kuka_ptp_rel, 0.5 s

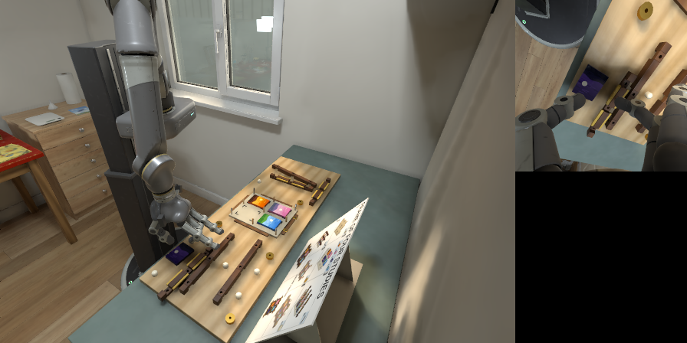R joints 57 43 -5 127 46 15 -118, 282 -352 94, 11 1 -99, 99 10 12, 48, tips 0 -39 168, 30 120 162, 0 33 167, -30 119 162. Torso joints 884. Base. Camera 622 -885 729, -15 83 -54, 98 19 1

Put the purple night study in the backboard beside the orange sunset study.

PTP_REL {A1 3.79, A2 0.86, A3 3.43, A4 2.80, A5 22.44, A6 -7.84, A7 7.10}
GRIP(57.8)
SET_thumb({thumb_x 0.0, thumb_y -7.4, thumb_z -0.6})
SET_index({index_x 0.0, index_y 6.6, index_z -4.9})
SET_middle({middle_x 0.0, middle_y 12.9, middle_z 3.2})
SET_ring({ring_x 0.0, ring_y 6.0, ring_z -5.0})
